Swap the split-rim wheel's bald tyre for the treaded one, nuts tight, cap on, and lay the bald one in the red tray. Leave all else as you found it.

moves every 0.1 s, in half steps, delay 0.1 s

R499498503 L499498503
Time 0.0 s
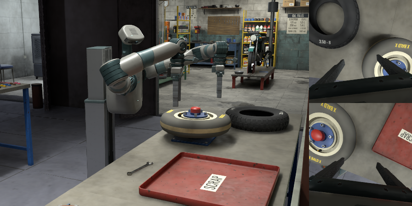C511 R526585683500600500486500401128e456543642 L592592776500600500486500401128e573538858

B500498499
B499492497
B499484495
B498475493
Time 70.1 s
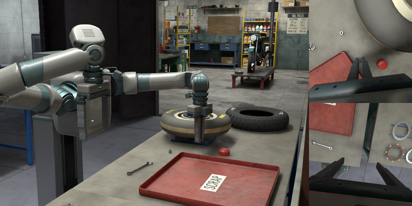C511 R450585552500600500460500408128e372543532 L552629666500600500576500565012e552565751

L499570503500550500500
L498554501500542500500
L498540501500534500500
L498528501
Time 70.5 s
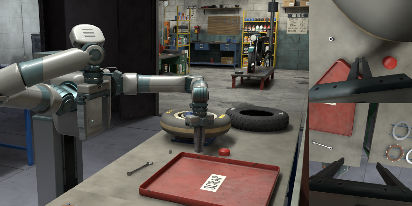C511 R450585552500600500460500408128e372543532 L552640666500600500590500543012e552572751

L499524503
hold
L499508503499502498500
hold
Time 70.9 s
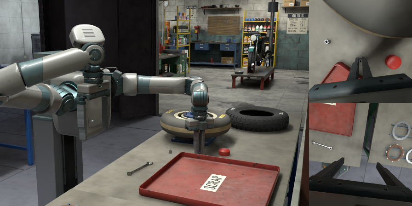C511 R450585552500600500460500408128e372543532 L552643666500600500593500537012e552574751

hold
hold
L499500503499500503510
hold
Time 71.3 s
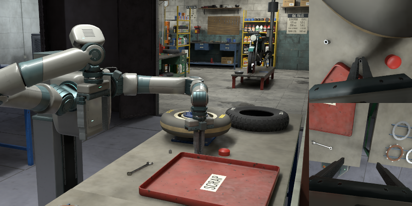C511 R450585552500600500460500408128e372543532 L552644666501600500593499537015e552574751

hold
L499498503500500500500
L498496501
L498488501499508498500
L498476501499516498500
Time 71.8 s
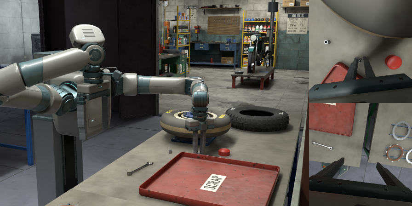C511 R450585552500600500460500408128e372543532 L552644666500600500593500537022e552575751

L499460503500530500500
L499448503500538500500
L499434503500546500500
L499426503500548500500
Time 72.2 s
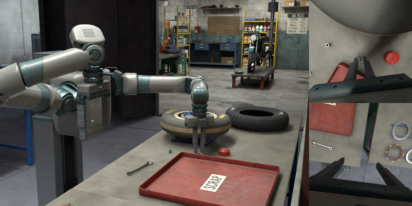C511 R450585552500600500460500408128e372543532 L552639666500600500597500525022e552572751

L499418503500550500500
L499414503500550500500
L498414501500550500500
L499414503500550500500
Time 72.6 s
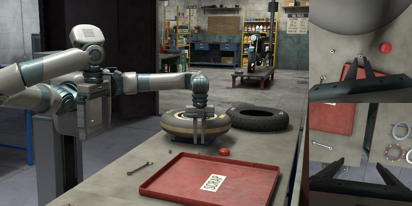C511 R450585552500600500460500408128e372543532 L552627666500600500600500498022e552566751

L499414507500550500500
L498416514500550500500
L498418528500550500500e494456514
L499426538500550500500
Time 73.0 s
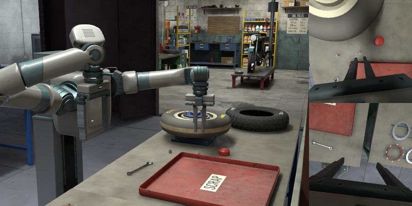C511 R450585552500600500460500408128e372543532 L552615666500600500597500474022e551559751

L501436555500550500500e490462541
L500448567500550500500e484456557
L500460576500552500500e483464567
L500472583500550500500
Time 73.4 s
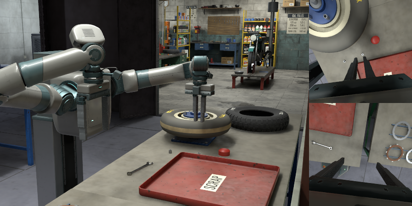C511 R450585552500600500460500408128e372543532 L552603673501600499584499446022e550553757

L501482585501550502500
L501490587503550501500
L501494587502550499500
L500498588502550499500
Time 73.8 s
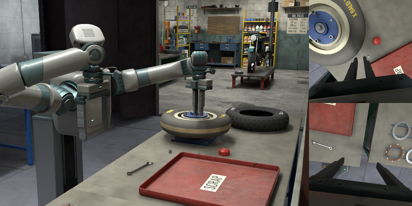C511 R450585553500600500460500408128e372543532 L552599686500600499566499425022e547551769

L500498588500550500500
L501498589501550502500
L501500587501550502500
L501500587500550500500
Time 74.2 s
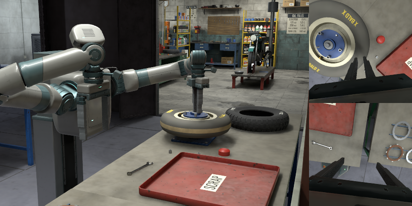C511 R450585552500600500460500408128e372543532 L552599698501600500546499411022e543553782

L501500585502550499500e466512571
L500500583502550499500
L500502574500550500500
L499510564500552500500
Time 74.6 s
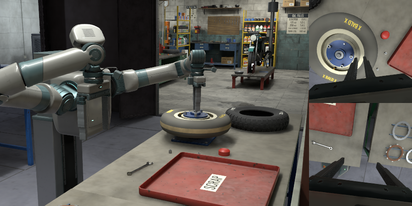C511 R450585553500600500460500408128e372543532 L553599713501600500517500401022e538556794

L500522545500552500500
L501530529502550499500
L500532513502550499500
L498530505502548499500
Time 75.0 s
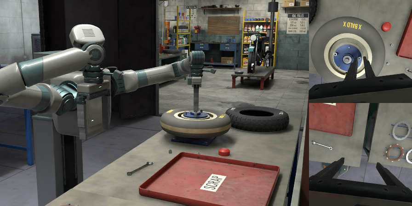C511 R450585553500600500460500408128e372543532 L553602721500600499488499401022e534559801

L496524502500542500500
L498522501500534500500
L499520503500522500500
L499518503
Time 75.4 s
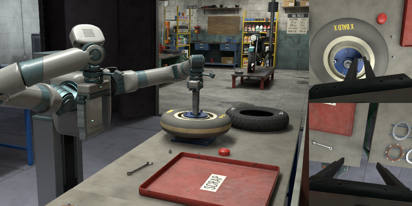C511 R450585553500600500460500408128e372543532 L553607722500600500465500406022e534562802

hold
L498506501
hold
hold
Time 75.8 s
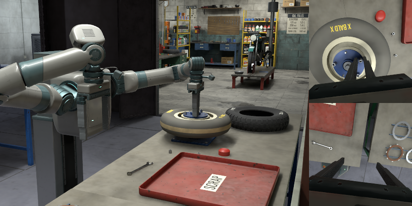C511 R450585553500600500460500408128e372543532 L553609722500600500460500408022e534563802

hold
L498498501500500500478
L498498501500494500500
L496498502500456500500e500494500
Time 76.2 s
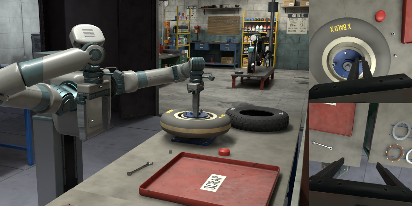C511 R450585553500600500460500408128e372543532 L553609722500600500460500408012e534563802

L496498502498412501500
L496498502498378501500
L496498502498362501500e496486502
L498498501500356500500
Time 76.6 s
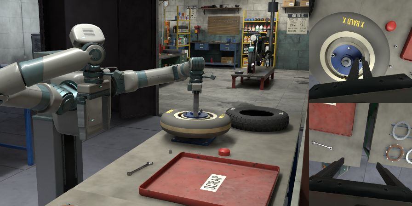C511 R450585553500600500460500408128e372542531 L553609722500600500504500400012e534562802

L498498501498354501500
L498498501498352501500
L498498501498352501500
L498498501500352500500e500492500
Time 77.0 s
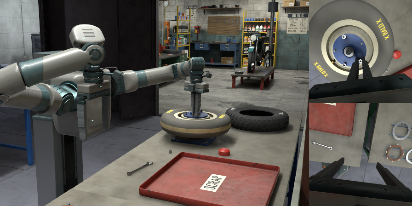C511 R450585553500600500460500408128e372543532 L553609722500600500567500426012e533561802

L497498499500352500500
L497498499500352500500
L497498499500352500500e498486501
L498498501500354500500
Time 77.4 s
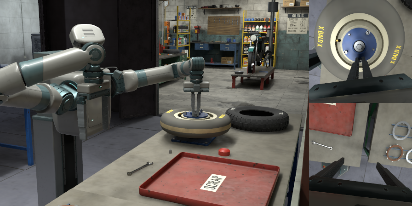C511 R450585553500600500460500408128e372543532 L553609722500600500600500507012e533560803

L498498501500354500500
L500498500500352500500
L500498500500352500500
L500498500500352500500e498488501
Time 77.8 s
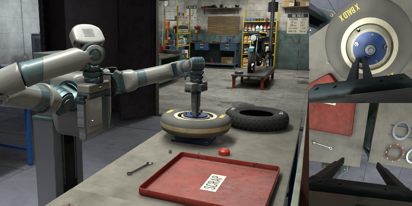C511 R450585553500600500460500408128e372543532 L553609722500600500564500577012e533558803

L500498500500352500500
L500498500500352500500
L500498500500352500500
L500498500500354500500e498490501
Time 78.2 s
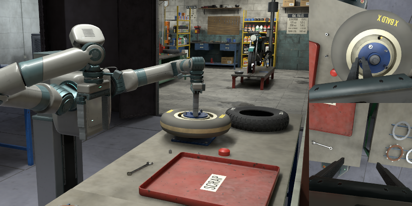C511 R450585553500600500460500408128e372543532 L553609722500600500489500599012e532556803

L500498500500354500500
L501498502500352500500
L499498503500360500500
L499498503500396500500
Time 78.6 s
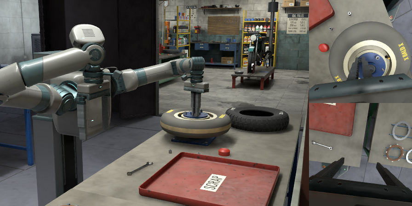C511 R450585553500600500460500408128e372543532 L553609722500600500421500562012e532555803

Le499490498
hold
hold
hold
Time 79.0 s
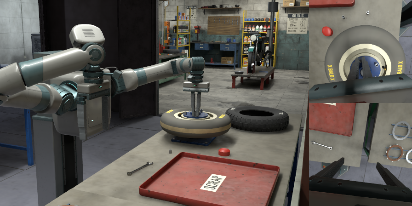C511 R450585553500600500460500408128e372543532 L553609722500600500405500531012e532554803

hold
L499498503500500500510
L499498503500508500500
L499498503500546500500
L498498501500588500500
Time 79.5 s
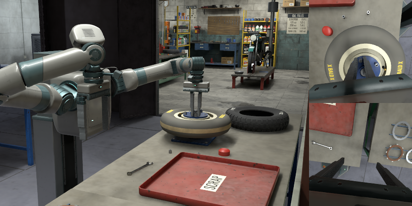C511 R450585553500600500460500408128e372543532 L553609722500600500405500531022e531554804

L498500501500622500500
L498500501500638500500
L498498501500644500500e504508495
L498498501500646500500
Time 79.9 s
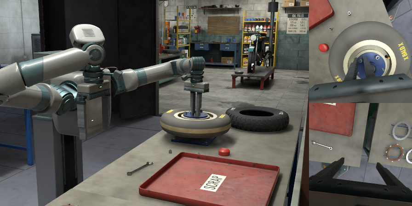C511 R450585553500600500460500408128e372543532 L553609722500600500435500576022e532555803

L498498501499648498500
L498498501499648498500e502508499
L498500501500648500500
L498498501500646500500
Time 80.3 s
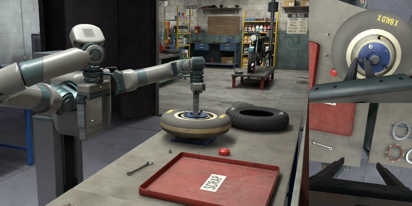C511 R450585553500600500460500408128e372543532 L553609722500600500509500600022e532557803

L498500501500646500500
L500498500498646501500e502506499
L498498501498648501500
L499498503500648500500
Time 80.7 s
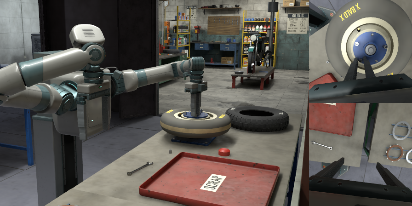C511 R450585553500600500460500408128e372543532 L553609722500600500578500563022e533558803

L499498503500648500500
L499500503500648500500e503506496
L498498501500646500500
L498500501500646500500
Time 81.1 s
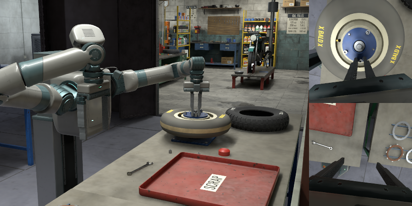C511 R450585553500600500460500408128e372543532 L553609722500600500599500487022e533559803

L498498501500646500500
L498500501500648500500
L498498501498648501500e502506499
L498498501498648501500
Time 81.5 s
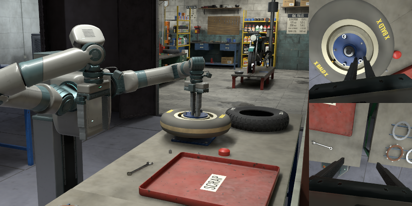C511 R450585553500600500460500408128e372543532 L553609722500600500560500420022e533561802

L498498501500646500500
L498500501500646500500
L498500501500648500500
L498498501500640500500e504510495
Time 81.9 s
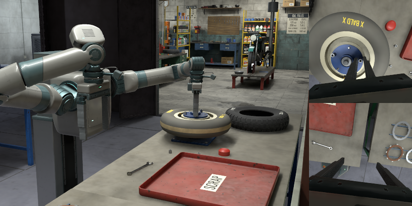C511 R450585553500600500460500408128e372543532 L553609722500600500485500401022e534562802

L498498501500604500500
L498498501499562498478
hold
L498500501500504500500
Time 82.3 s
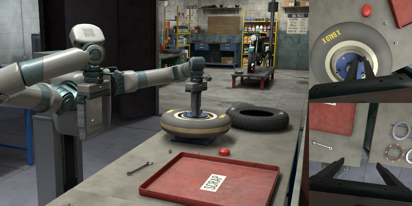C511 R450585553500600500460500408128e372542531 L553609722500600500430500429013e534563802

L498500501500460500500
L498500501500414500500e498490501
L498498501500378500500
L498498501500360500500
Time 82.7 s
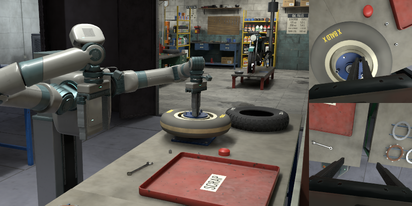C511 R450585553500600500460500408128e372543531 L553609722500600500440500420012e534563802

L498498501500354500500
L498500501500352500500
L498500501500352500500e500492500
L498500501500352500500
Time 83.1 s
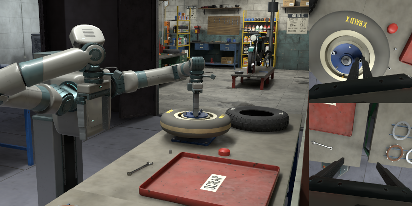C511 R450585553500600500460500408128e372543532 L553609722500600500512500401012e534562802

L498498501500352500500
L498498501500352500500e498488501
L498498501500352500500
L498498501500352500500
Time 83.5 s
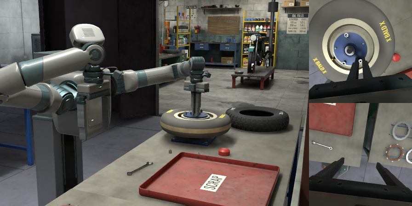C511 R450585553500600500460500408128e372543531 L553609722500600500580500440012e533560802

L498498501500352500500
L498498501500352500500e498490501
L498498501500352500500
L498500501500352500500
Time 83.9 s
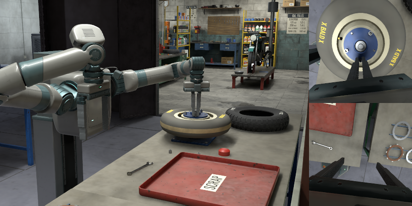C511 R450585553500600500460500408128e372543532 L553609722500600500599500517012e533559803

L498500501500352500500
L498500501500352500500e498490501
L498498501500352500500
L498498501500352500500
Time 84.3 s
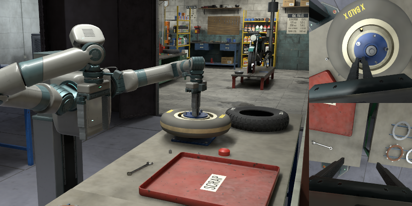C511 R450585553500600500460500408128e372543532 L553609722500600500564500576012e533558803

L498498501500352500500e499490498
L498498501500352500500
L498498501500354500500
L498498501500354500500e499488498
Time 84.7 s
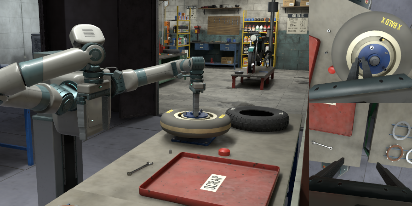C511 R450585553500600500460500408128e372543532 L553609722500600500479500598012e532556803

L498498501501352502500
L498500501501360502500
L498500501501396502500
L498500501500440500500
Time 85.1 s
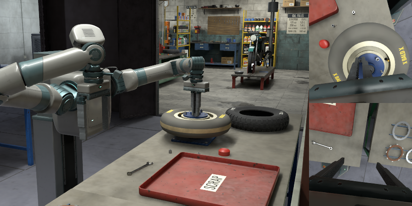C511 R450585553500600500460500408128e372543532 L553609722500600500421500562012e532554803

hold
hold
hold
hold
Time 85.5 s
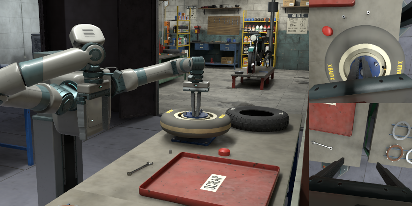C511 R450585553500600500460500408128e372543532 L553609722500600500405500530012e532554803

L498500501500502500510
L498500501500510500500
L498500501500546500500e501498497
L499498503500588500500
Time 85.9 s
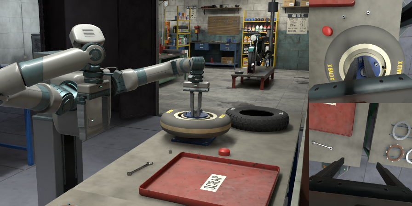C511 R450585553500600500460500408128e372543532 L553609722500600500405500531022e532554803

L499496503500622500500
L499498503500638500500
L500498500499644498500e504510498
L498500501499646498500
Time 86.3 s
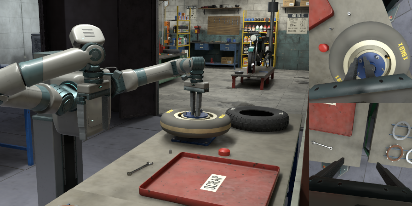C511 R450585553500600500460500408128e372543532 L553609722500600500435500576022e532555803

L498498501500648500500
L498498501500648500500e503504496
L498498501500648500500
L498498501498646501500
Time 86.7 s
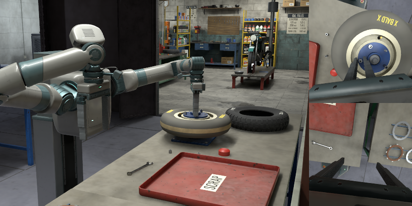C511 R450585553500600500460500408128e372543532 L553609722500600500509500600022e532557803

L498498501500646500500
L499500503500646500500
L498500501500648500500e504508498
L498500501500648500500
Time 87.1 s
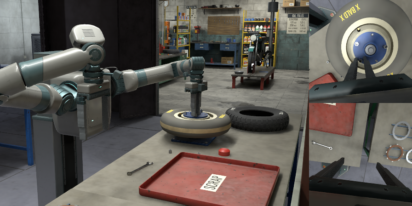C511 R450585553500600500460500408128e372543532 L553609722500600500578500563022e533558803

L498498501500648500500
L498498501498646501500
L499498503498646501500e502510499
L499500503498646501500
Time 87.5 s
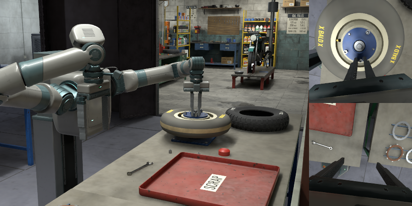C511 R450585553500600500460500408128e372543531 L553609722500600500600500497022e533559802

L499498503500648500500
L498498501499648498500e503508496
L498498501500648500500
L498498501500646500500
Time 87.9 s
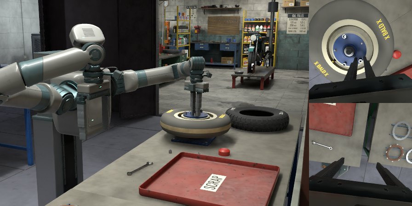C511 R450585553500600500460500408128e372543531 L553609722500600500560500420022e533561802

L498498501500646500500e503504496
L498500501500648500500
L498498501500648500500
L498498501500640500500
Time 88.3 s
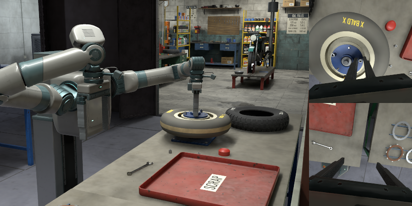C511 R450585553500600500460500408128e372543532 L553609722500600500485500401022e534562802

L500498500500604500500
L498500501500562500478
hold
L498498501500504500500
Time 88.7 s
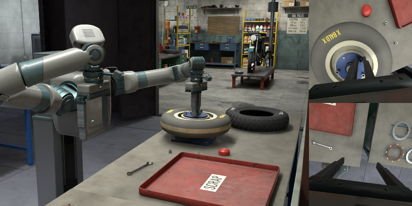C511 R450585553500600500460500408128e372543532 L553609722500600500429500429013e534564802

L498498501500460500500
L498498501500414500500e497488504
L498498501500378500500
L498498501500360500500
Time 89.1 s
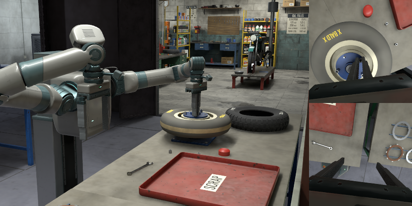C511 R450585553500600500460500408128e372543532 L553609722500600500440500420012e534563802

L498498501500354500500
L498498501500352500500
L498498501500352500500e498488501
L498498501500352500500
